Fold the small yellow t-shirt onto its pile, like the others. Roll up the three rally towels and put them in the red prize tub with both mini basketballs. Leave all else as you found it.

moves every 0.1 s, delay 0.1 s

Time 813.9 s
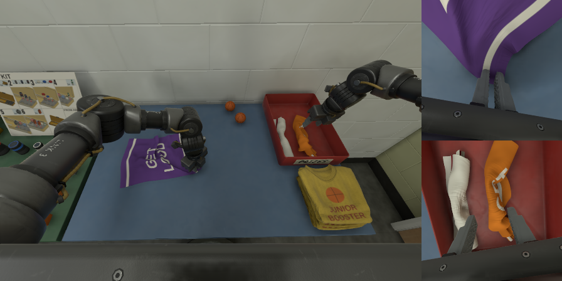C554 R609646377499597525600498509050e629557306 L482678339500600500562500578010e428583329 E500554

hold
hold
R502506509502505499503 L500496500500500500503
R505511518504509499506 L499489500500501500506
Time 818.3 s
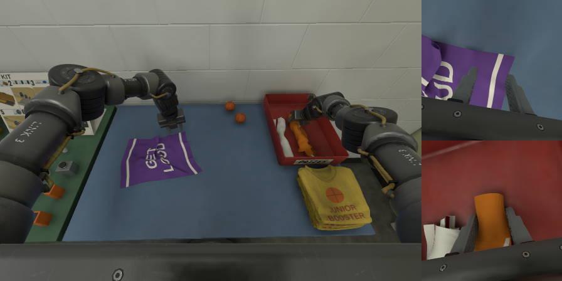C555 R611675410501587550600499499044e597586320 L456664383499599514596497528045e423566332 E500554

hold
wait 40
R500500500500500500512
hold
hold
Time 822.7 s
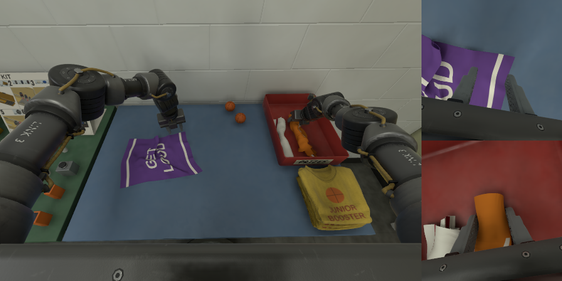C555 R611675410501587550600499499054e596586320 L456664383499599514596497528045e423566332 E500554

hold
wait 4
R500498499
R500491495499499500500
R500484491
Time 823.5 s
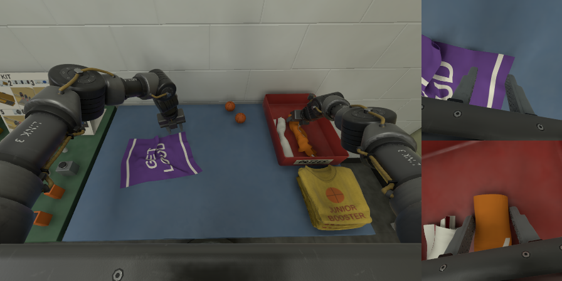C555 R611675409502587550600499499056e599584320 L456664383499599514596497528045e423566332 E500554

R501478488499498501500e538473492
R499478487498498501500e530474493
R499478487498498501500
R498479486498498500497
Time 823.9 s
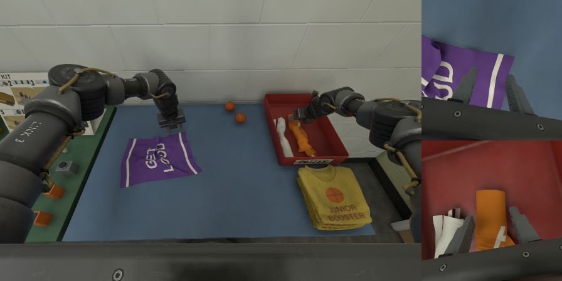C554 R611667405500588548600500501056e612575316 L456664383499599514596497528045e422566332 E500554

R498477478497497499500
R496476467495496499500
R495475461495496498500
R495474460495495498500
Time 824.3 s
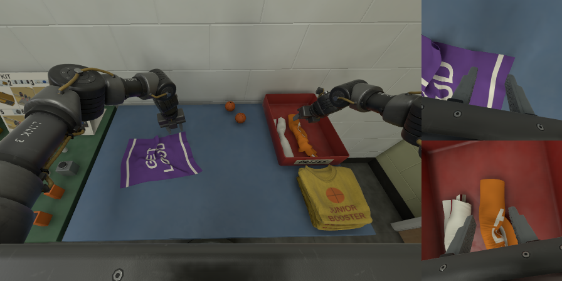C555 R610657395499590544600499505053e625566309 L456664383499599514596497528045e423566332 E500554

R495475460494495498500
R495475460494495498497e521478482
R494476460494495498500e519478482
R495477462495496498500e516480484
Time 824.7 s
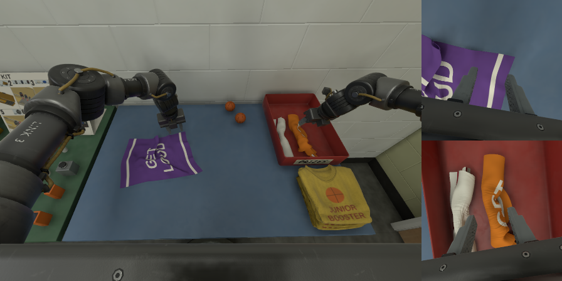C555 R607647379499592538599496512050e634557301 L456664383499599514596497528045e423566332 E500554

R497485475496497499500e510489489 Le500498500
hold
R500500499
hold
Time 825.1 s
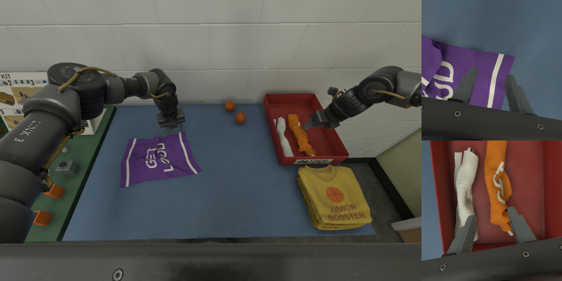C554 R606642371499594534599495516050e637554299 L456664384499599514596497528045e423565333 E500554

hold
R485500494499489496500 L501505502501500500500
R471501488498478492497 L502510504502500501500
R462503485497472491500 L503514506
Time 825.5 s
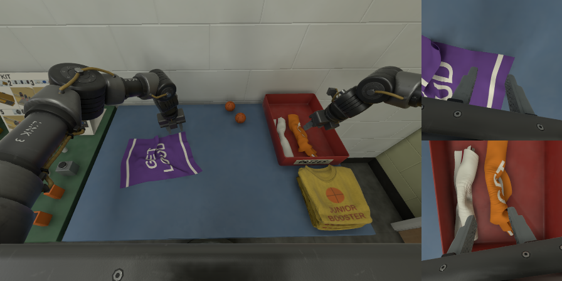C554 R603643369499594533597492525050e635554300 L456665384499599515596497528045e424567332 E500554

R462504485497472491500 L503514507502501502500
R463504485497471491500e484493517 L503514507
R463503484497471491500e482493518 L504514506502501502500
R463502484497471491500 L504513506502500502500
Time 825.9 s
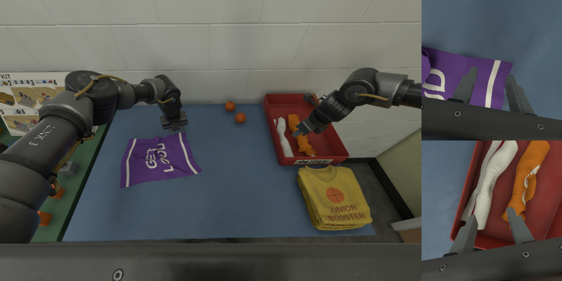C555 R588644363499596529578482561047e629552306 L457671386497599516596498527045e430572331 E500554

R462503484497471491500 L503513506502500502500
R458505486497468491500 L502512504
R455507487497466491500 L501509502
R452508488498464491500e464499526 L499507500
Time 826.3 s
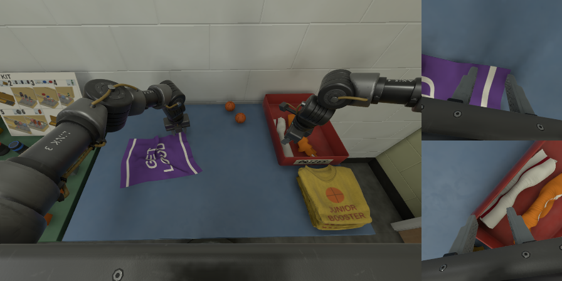C555 R572646358500597525543477588047e619552315 L459676388495598518596500527045e435576330 E500554

R452507487498463491497e462498525 L499505500
R452507487498463491500e459500524
R451507487498463492500e457500522 L500501499500500500492
R452509487498463492500
